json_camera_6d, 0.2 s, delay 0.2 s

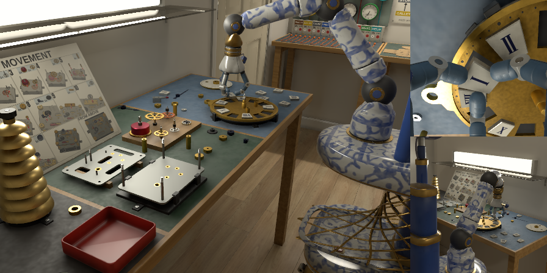R 93 -154 1407, -3 91 41, 47 38 -80, 28, tips 0 -21 131, 20 10 133, -20 10 133. Base. Camera 1269, 2 -91 -41
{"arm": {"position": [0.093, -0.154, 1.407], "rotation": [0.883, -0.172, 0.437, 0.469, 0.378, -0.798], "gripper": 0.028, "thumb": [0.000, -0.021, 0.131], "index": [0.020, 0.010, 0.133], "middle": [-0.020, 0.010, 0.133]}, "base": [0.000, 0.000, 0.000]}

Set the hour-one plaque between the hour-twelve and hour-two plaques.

{"arm": {"position": [0.094, -0.151, 1.413], "rotation": [0.917, -0.141, 0.372, 0.397, 0.391, -0.830], "gripper": 0.013, "thumb": [0.000, -0.019, 0.130], "index": [0.008, 0.009, 0.126], "middle": [-0.009, 0.008, 0.126]}, "base": [0.000, 0.000, 0.000]}
